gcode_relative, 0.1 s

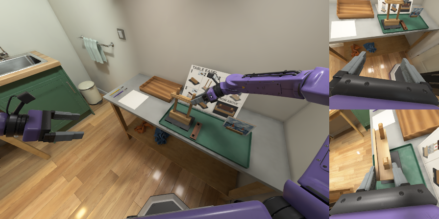R 585 -235 206, 31 65 -69, 77 -60 -21, 43. L 407 296 287, 36 -67 -65, -87 -49 1, 94. Camera 130 -9 632, 68 -7 -73, -11 -99 0

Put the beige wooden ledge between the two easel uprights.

T1 G91 G1 X-2.5 Y1.7 Z-14.4 A0.0 B0.0 C0.0 S33.0
